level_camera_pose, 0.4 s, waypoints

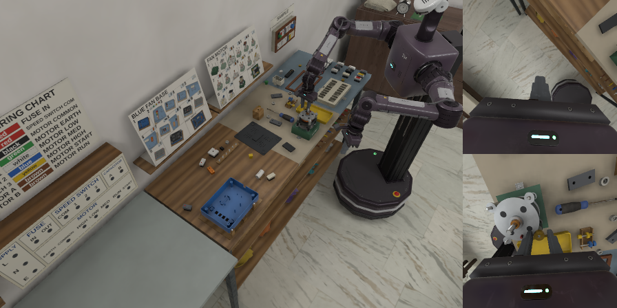R 348 1300 1459, 0 100 -1, -69 0 72, 29. L 454 1203 1031, -19 98 -9, -4 8 100, 0. Base. Camera 1440, -5 76 65, 100 6 0
R587825615500600499431500572029 L613801508481598491496508600000 B500500500

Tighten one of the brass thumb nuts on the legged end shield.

R587825615500600500409500541029
